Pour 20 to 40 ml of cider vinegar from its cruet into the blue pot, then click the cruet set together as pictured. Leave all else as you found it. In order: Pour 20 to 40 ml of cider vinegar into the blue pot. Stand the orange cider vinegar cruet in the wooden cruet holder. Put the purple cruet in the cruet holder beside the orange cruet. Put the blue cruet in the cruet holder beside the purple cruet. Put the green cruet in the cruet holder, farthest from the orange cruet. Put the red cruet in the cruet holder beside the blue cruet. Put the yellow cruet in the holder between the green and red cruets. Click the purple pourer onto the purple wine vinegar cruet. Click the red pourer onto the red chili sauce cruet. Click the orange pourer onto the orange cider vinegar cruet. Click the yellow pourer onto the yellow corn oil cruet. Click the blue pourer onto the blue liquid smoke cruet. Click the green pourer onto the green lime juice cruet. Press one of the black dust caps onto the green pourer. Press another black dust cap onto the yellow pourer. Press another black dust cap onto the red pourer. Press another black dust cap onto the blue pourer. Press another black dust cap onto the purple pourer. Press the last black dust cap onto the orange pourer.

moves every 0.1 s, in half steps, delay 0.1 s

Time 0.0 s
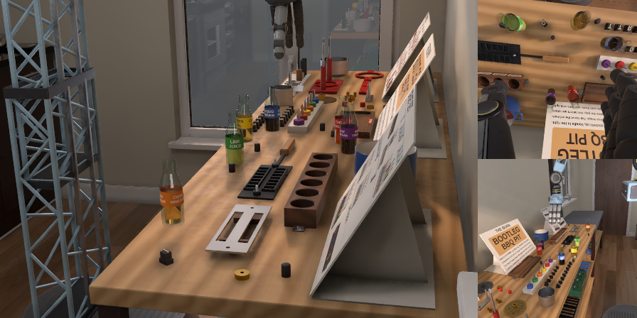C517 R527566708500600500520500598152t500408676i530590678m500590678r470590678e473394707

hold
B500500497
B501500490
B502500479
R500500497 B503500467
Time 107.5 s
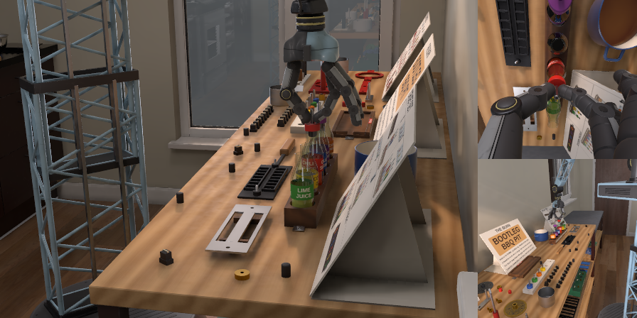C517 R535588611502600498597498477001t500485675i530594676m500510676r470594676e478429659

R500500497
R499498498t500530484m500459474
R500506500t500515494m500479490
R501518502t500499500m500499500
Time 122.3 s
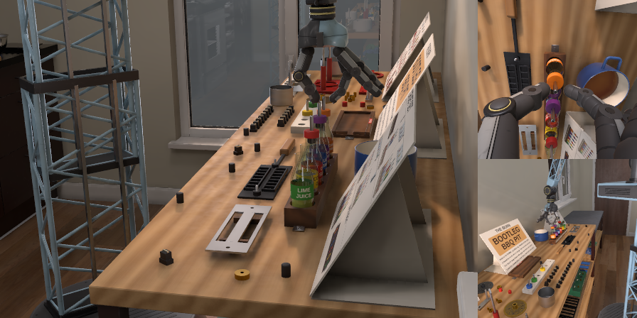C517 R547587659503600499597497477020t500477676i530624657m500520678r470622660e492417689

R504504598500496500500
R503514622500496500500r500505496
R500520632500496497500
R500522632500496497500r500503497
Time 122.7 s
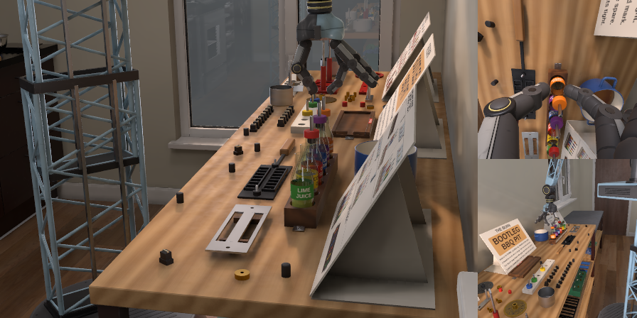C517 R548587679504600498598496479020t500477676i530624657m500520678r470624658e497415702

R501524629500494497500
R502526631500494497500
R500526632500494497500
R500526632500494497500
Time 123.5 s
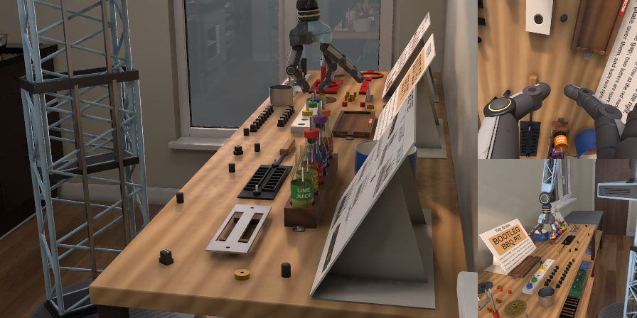C517 R548598732507600499599493487020t500477676i530624657m500520678r470625656e507419739

R499526633500494497500
R502526631500494497500
R501526629500494497500
R501526627
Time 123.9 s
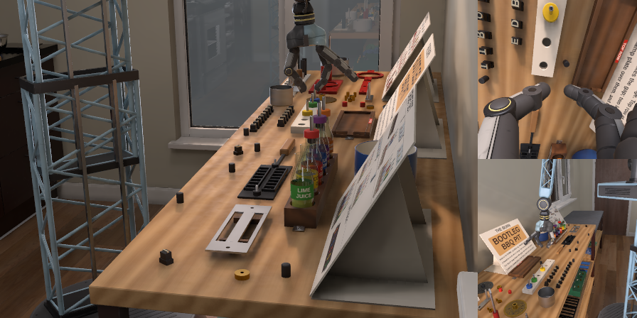C517 R548603759509600499599491491020t500477676i530624657m500520678r470625656e507424761

R500524619500496497500
R500526594
R500528560
R500522528
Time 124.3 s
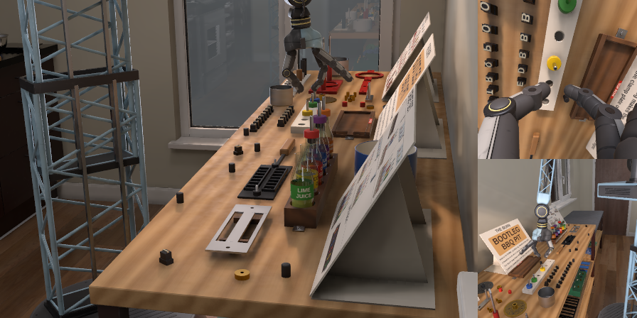C517 R548608781510600499599490493020t500477676i530624657m500520678r470625656e506430778

hold
hold
hold
R499502498
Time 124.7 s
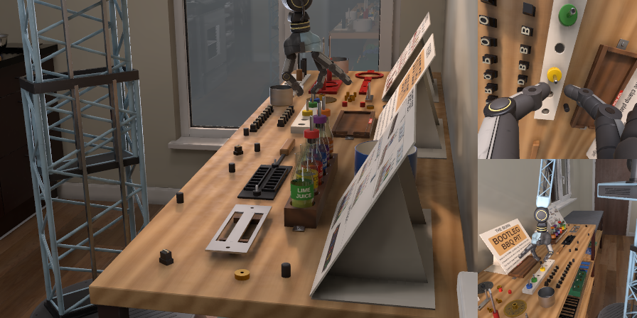C517 R548611783510599499599490493020t500477676i530624657m500520678r470625656e506431779

R502516499
R503532500t500501500m500500501
R503542500t500504500m500496500
R503544500m500496500
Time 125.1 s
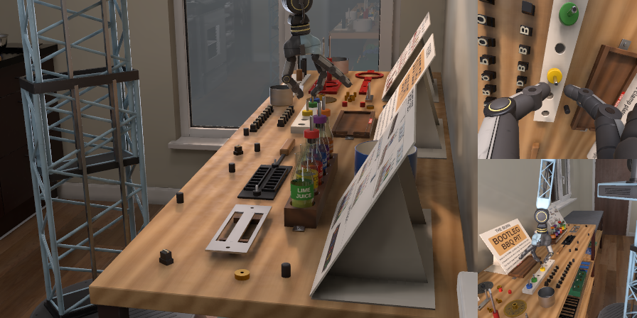C517 R548615783510600499599490493020t500477676i530624657m500521678r470625656e508436779

R500540500t500504500m500495500
R499532498t500504500m500496500
R499518498t500504500m500496500
Rt500504500m500495500
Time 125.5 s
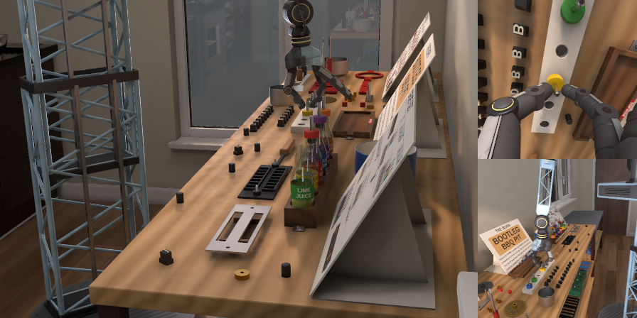C517 R549622783510599499599490493010t500482676i530624657m500515678r470625656e510442779

Rt500504500m500495500
Rt500504500m500495500
R500496500t500506498i500499501m500490496r500498502
R500484500t500517492i500494505m500472485r500493506
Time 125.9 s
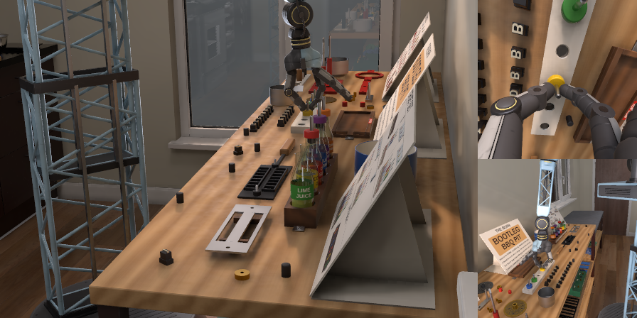C517 R549623783510599499599490493005t500484676i530624657m500512679r470625656e510442779

R499470498t500528484i500493506m500458472
R495460488t500530482i500492506m500457470r500492506
R487462469t500531482i500492506m500457471r500492506
R476462439i500492506r500492506
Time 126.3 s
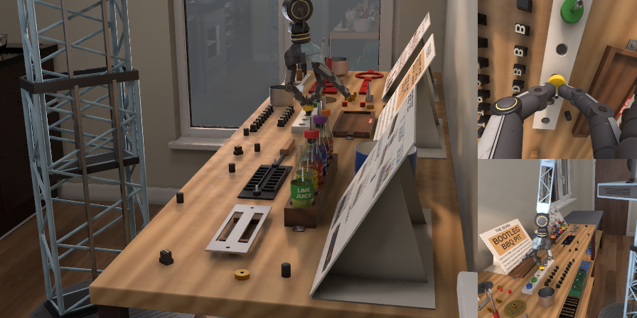C517 R548617782510599499599490493001t500485675i530617664m500510677r470617663e509435777

R464464413i500492505r500492505
R457462395i500492505r500492505
R454464388i500492505r500492505
R454466385i500492505r500492505
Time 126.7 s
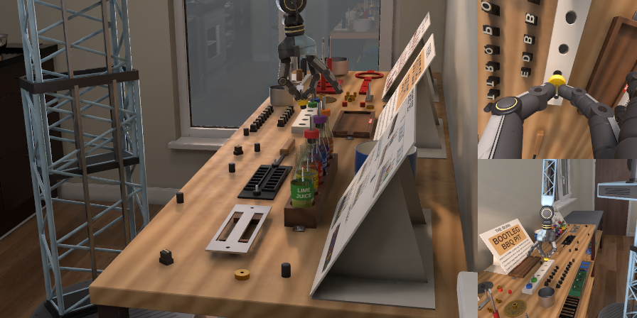C517 R541609764511599499599489493001t500485675i530607670m500510677r470607669e509426760

R455468386i500492505r500492505
R452470386500500500500i500494503r500492504
R452468386
R454468385
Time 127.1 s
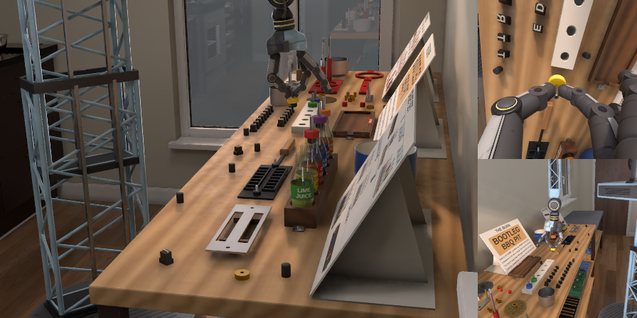C517 R532603741511599500599489494001t500485675i530598675m500510677r470598675e506418738

R454468385t500531482i500498501r500497501
R454470385500500500500
R452470386
R454468385
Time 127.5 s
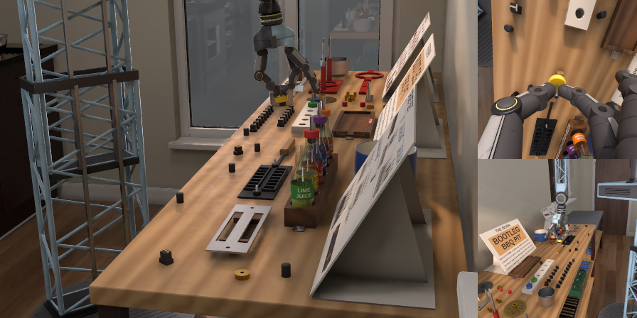C517 R522596718511599500599489494001t500486675i530596676m500510677r470594676e499412716

R452468386500500500500
R454468385
R456470384
R463472383502500499500
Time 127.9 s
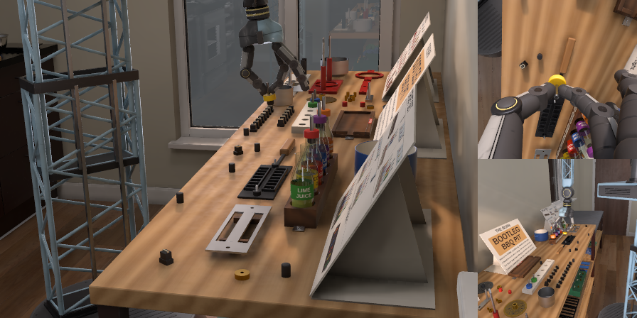C517 R513590694512599500599488494001t500486675i530596676m500510677r470594676e487406695

R470474385
R477476381
R484476378
R496480376
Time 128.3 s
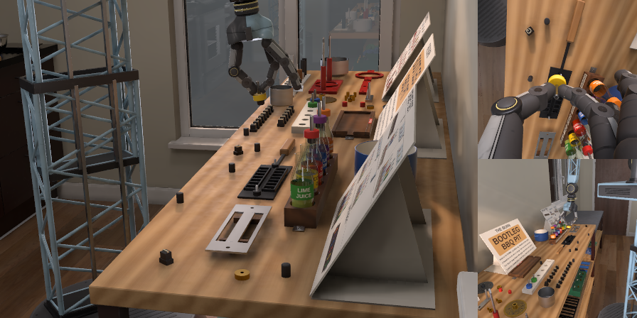C517 R508585671512599501599488494001t500486675i530596676m500510677r470594676e471403675

R505482374
R515486374
R524488376i500499500m500458473
R534494381500502497500e464534441
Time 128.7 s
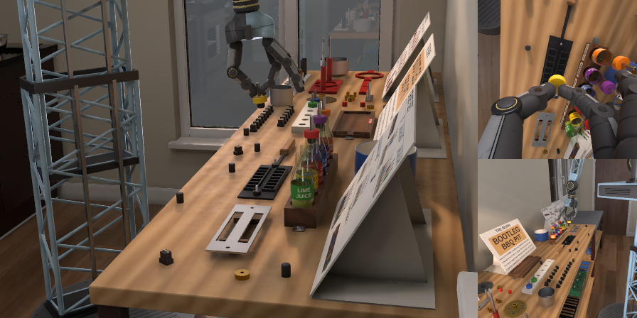C517 R509581645512599501599488494001t500486675i530596676m500510677r470594676e457407659

R542496382e474540446
R549498384
R552500384
R555502387
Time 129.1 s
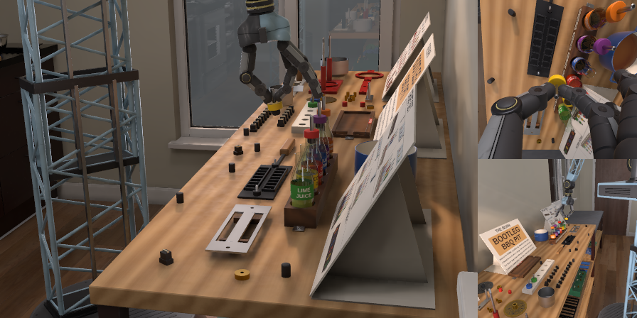C517 R520581618513599502599487493001t500486675i530595676m500510677r470594676e453416649

R553502389
R548504401
R537508420
R523516450
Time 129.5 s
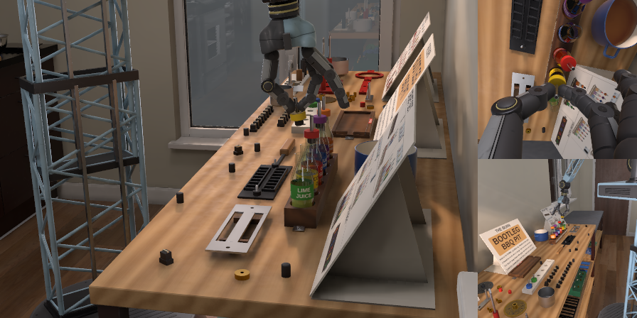C517 R529581600513599502599487493001t500486675i530595676m500510677r470594676e454429641

R512524477
R503520495
hold
hold
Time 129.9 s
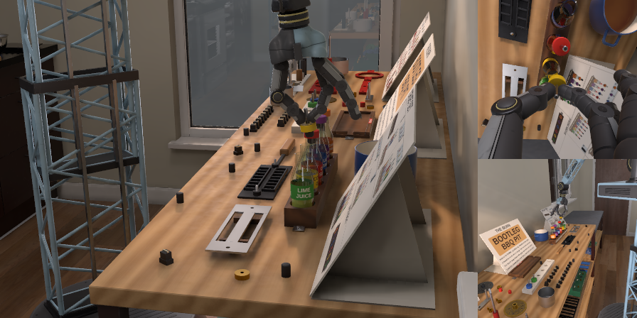C517 R531585595513599502599487493001t500486675i530595676m500510677r470594676e455433640

hold
R500500500498500504500
R503502500498500510500
R504504502499500514500
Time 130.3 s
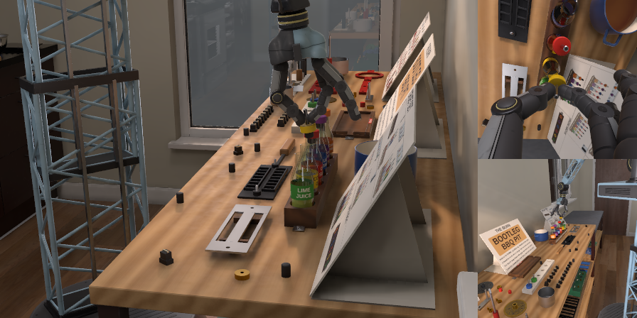C517 R531585595512599501599488493001t500486675i530595676m500510677r470594676e458433641

R505508503499500514500
R501512502497500513500
R503518500498500510500
R500524500
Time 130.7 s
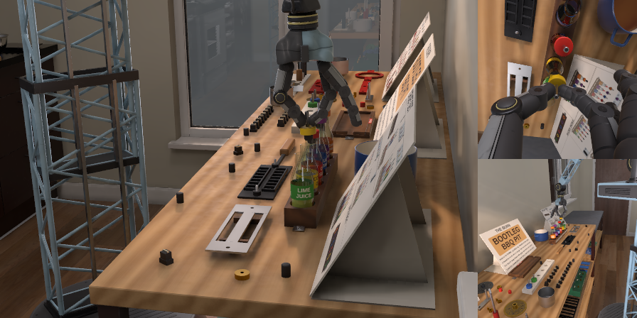C517 R531587595503600500600497493001t500486675i530595676m500510677r470594676e464436644

R500530500
R499530498499500498500
R498528501499500496500
R498526501
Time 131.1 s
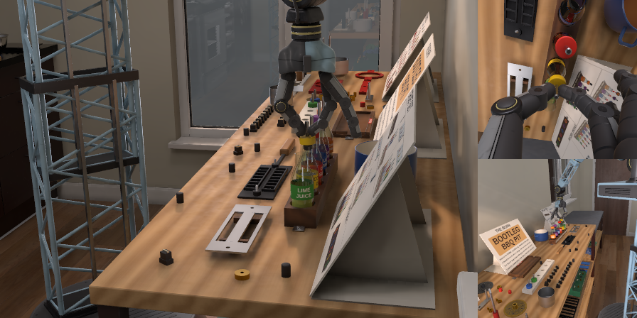C517 R532593595502600499600498493001t500485675i530595676m500510677r470594676e465440643

R498534501t500531483m500457471
R500534500
R500534500
hold
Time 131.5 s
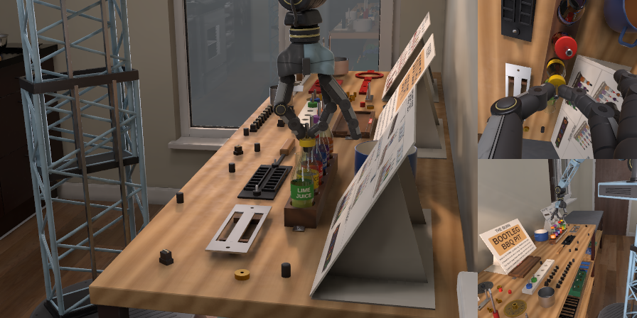C517 R531593595502600499600497493001t500485675i530595676m500509676r470594676e466440643

hold
R500516500
R500498500
R498480501
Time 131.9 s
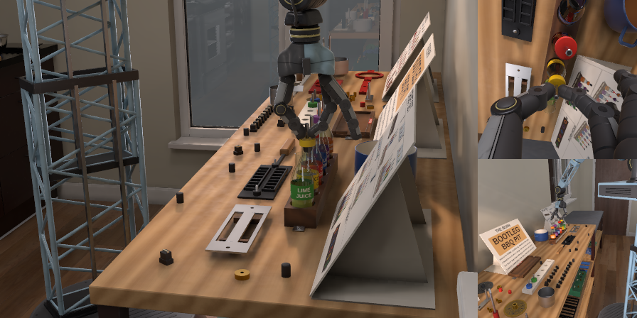C517 R532593595502600499600498493001t500485675i530595676m500509676r470594676e465440643

R498466501
R498468501
R500484500
R502496499
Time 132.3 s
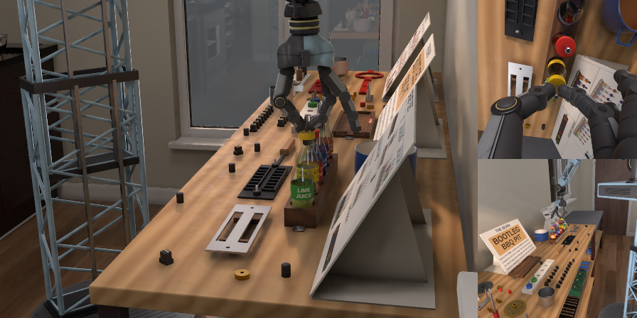C517 R531588595502600499600497493001t500485675i530595676m500509677r470594676e464436644

hold
hold
R500512500t500521490m500470483
R500524500t500505498m500492497
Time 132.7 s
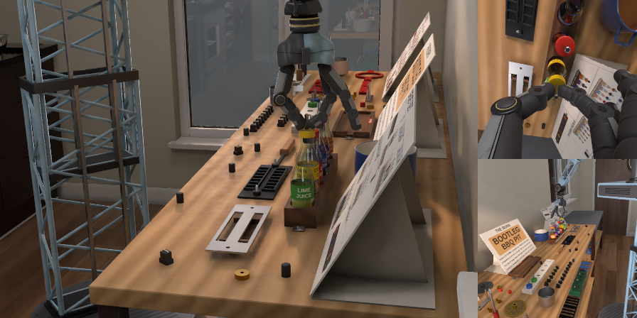C517 R531588595502600499600498493001t500485675i530595676m500509677r470594676e464436644

R500526500t500499500m500500501
R500514500m500501500
Rt500499500
Rm500500499
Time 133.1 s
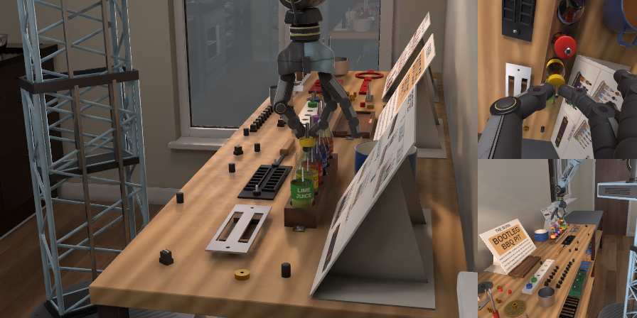C517 R531592595503600499600497493005t500483676i530595676m500512678r470594676e465439643

Rt500497500m500502499
Rt500493499i500512494m500508499r500513494
Rt500492499i500519489m500509500r500520489
R500500500t500495500i500520488m500507501r500523486
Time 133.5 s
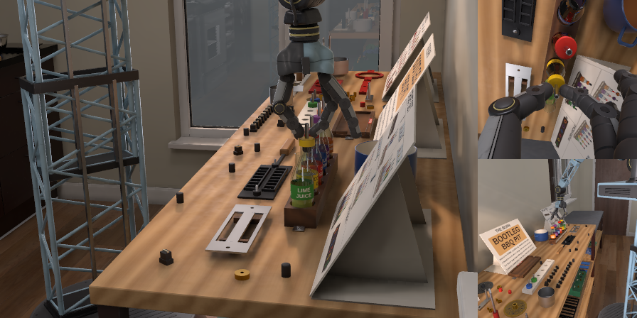C517 R531592595503600499600497493013t500479676i530600674m500516677r470601674e465439643

Rt500499500i500516489
Ri500512491r500511491
Ri500508493r500507494
Ri500505495
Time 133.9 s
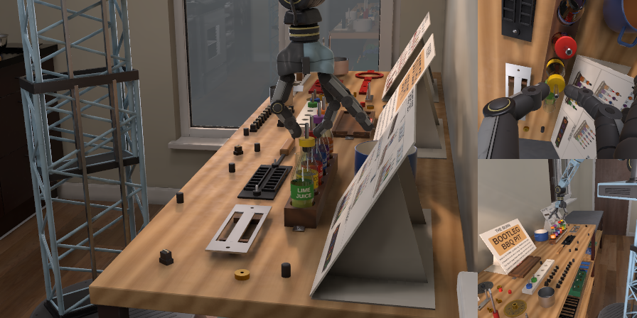C517 R531592595503600499600497493021t500476675i530620661m500521678r470620661e465439643

Rr500503497
hold
R500484500
R500464500
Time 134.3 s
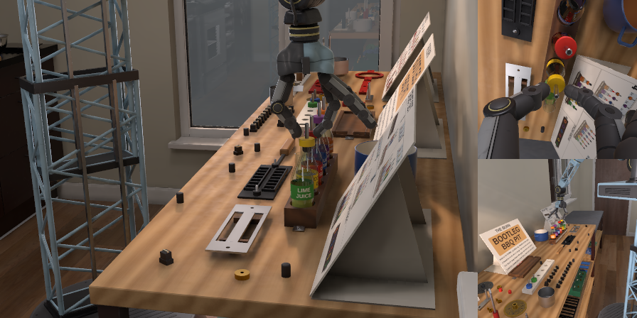C517 R531592595503600499600497493021t500477675i530624657m500521678r470624657e465438643

R506446516
R512442539
R526452572
R537466602
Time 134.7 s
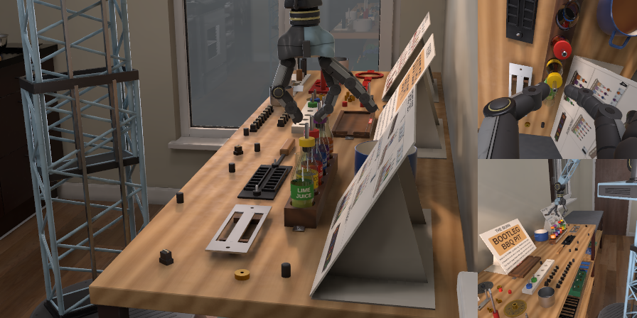C517 R533582600503600499600497493021t500477675i530624657m500521678r470624657e465428648

R545480621502498499500i500500501
R546488625
R542494623i500500501
R542498623
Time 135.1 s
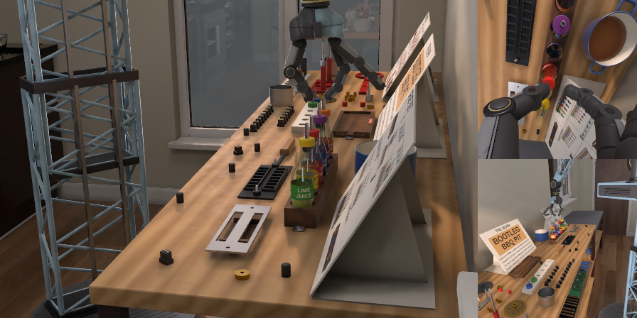C517 R542578624504600499600496494021t500477675i530625657m500521678r470624657e473420661

R542502626
R542504629502500499500i500501499
R538506630i500502498
R533506628
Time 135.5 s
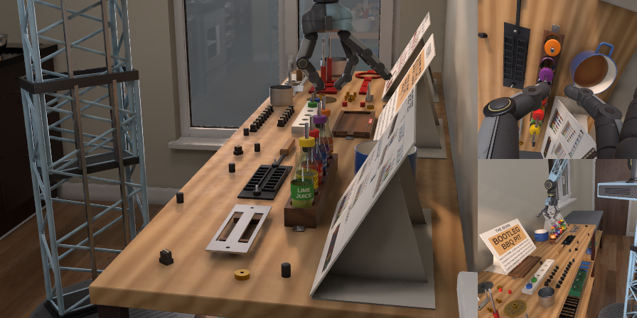C517 R550578650504600499600496494021t500477675i530623659m500521678r470624657e482416675

R529508629499500498500
R526512632500500497500
R519514632
R516516629
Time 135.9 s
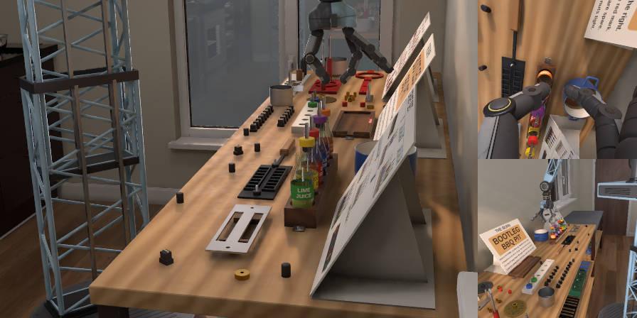C517 R556580676506600499600494494021t500477675i530623659m500521678r470624657e491414691

R512518630
R512520633502500499500
R506522633
R503522630500500497500
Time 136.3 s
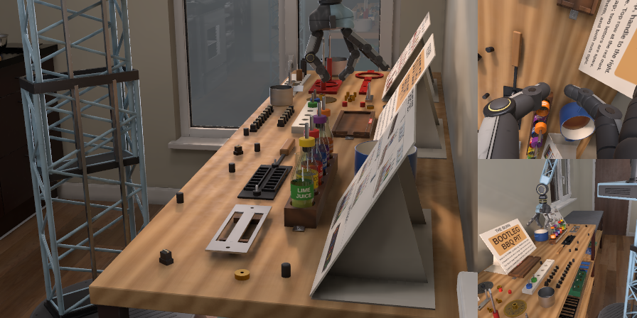C517 R558584703506600499600494493021t500477675i530623659m500521678r470624657e499414709

R500524632
R502524631
R500524632
R501524629
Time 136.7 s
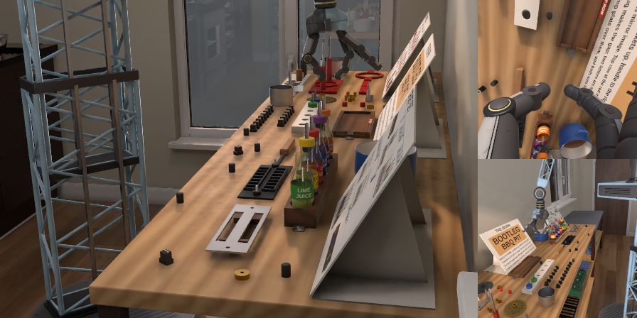C517 R559589729507600499600493493021t500477675i530623659m500521678r470624657e504416729

R500524632500500497500
R500524632
R500524632
R501524629
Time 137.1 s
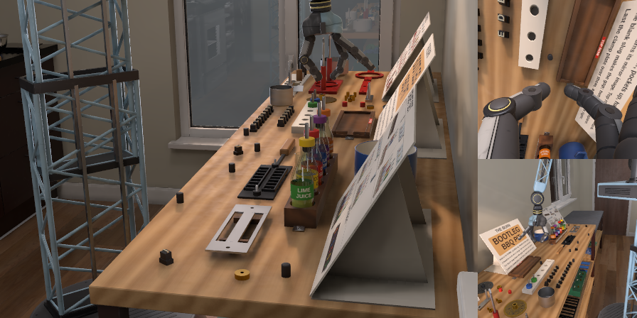C517 R559594756508600499599492493021t500477675i530623659m500521678r470624657e507420751

R502524631
R502524631500498497500
R500524632
R500522632
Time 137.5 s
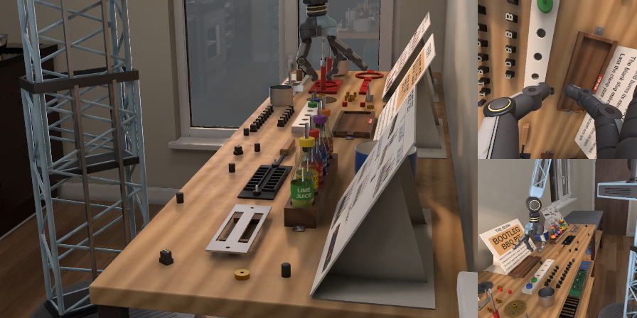C517 R559599783509600499599491494021t500477675i530623659m500521678r470624657e506426772

R501524629
R501524629
R500526625e485544580
R502524618500500497500
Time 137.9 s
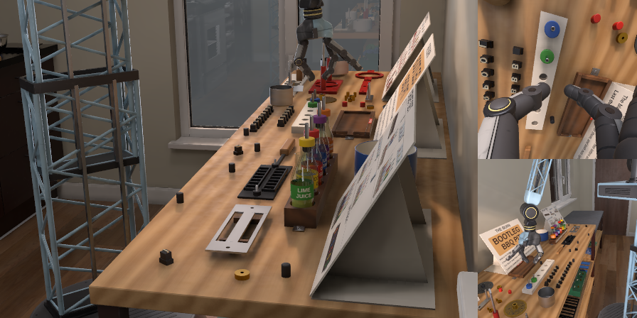C517 R559605809509600499599491494021t500477675i530623659m500521678r470624657e503434790

R502526590
R500526557
R500520526502500499500
hold
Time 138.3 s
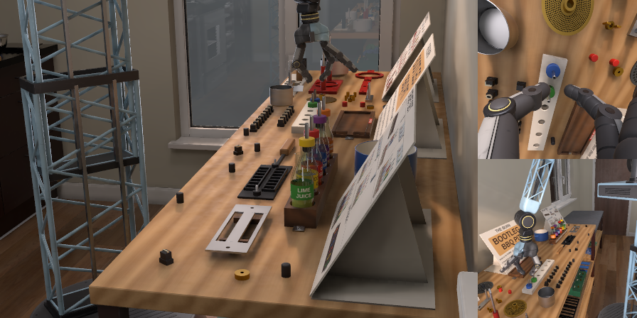C517 R559610826510600499599490494021t500477675i530623659m500521678r470624657e501441800

hold
R497498500
hold
hold
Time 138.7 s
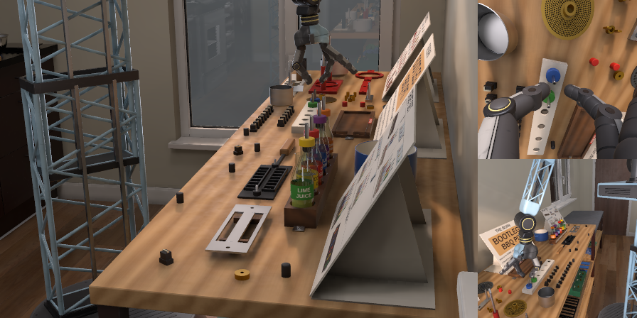C517 R559611826510599499599490494021t500477675i530623659m500521678r470624657e501441800

R500516497
R497532497i500502498m500499500
R496544495t500504500m500496500
R499544498
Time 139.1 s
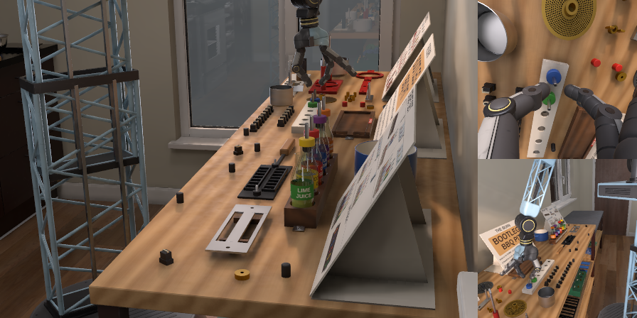C517 R559615826510600499599490494020t500477675i530622659m500520678r470624657e502446800

R499540498m500496500
R500532500t500504500m500496500
R500518500t500504500m500496500
Rm500496500
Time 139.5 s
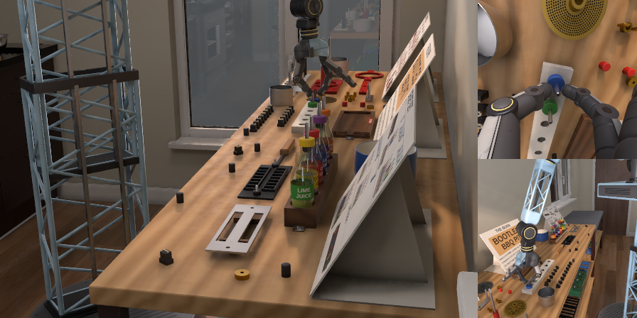C517 R559622826510600499599490494011t500481675i530622660m500516678r470624657e503451801

Rt500504500m500496500
Rt500504500m500496500
R499496498t500499500m500499500
R499484498t500510496i500501499m500483492r500497503
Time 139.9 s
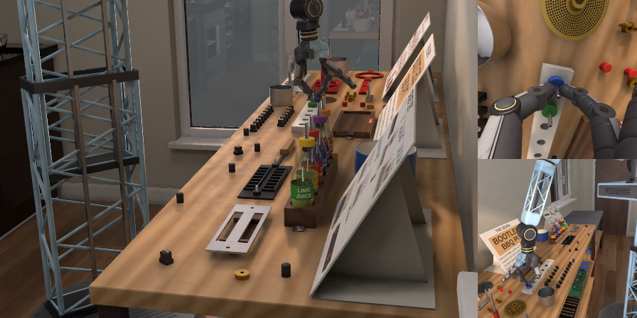C517 R559623826510599499599490494005t500484676i530622660m500513678r470624657e503451801

R499466498t500521489i500498502m500466480r500495505
R499446493t500530483i500494505m500456470r500493506
R499432480t500530483i500492506m500459472r500492506
R500424450t500530483i500491507m500459473r500492506
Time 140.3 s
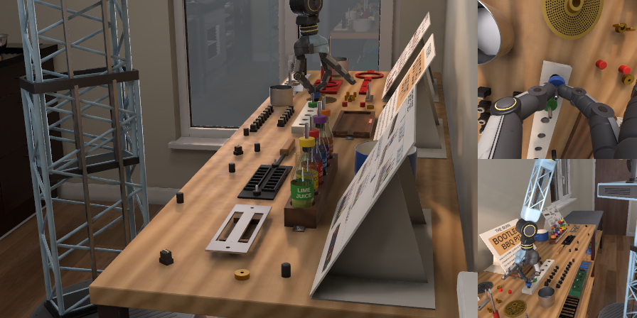C517 R559615825510599499599490494001t500485675i530618663m500509676r470619662e502443799

R502424421i500493505r500492506
R504432395i500493505r500492505
R503442381i500496502r500492505
R503454375i500497502r500492505
